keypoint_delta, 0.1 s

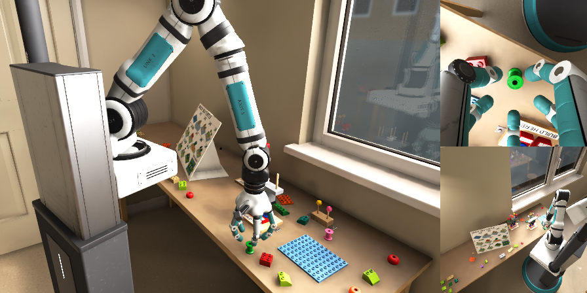R 101 550 729, 0 100 0, -11 0 99, 56, tips 0 -36 146, 34 -11 147, 21 29 146, -21 29 146, -34 -11 146. Base. Camera 619, 0 35 94, 100 -1 0

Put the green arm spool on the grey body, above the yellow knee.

R499502500500499505502499496t500500500i499500500m499499500r500500500l499500500 B500500500
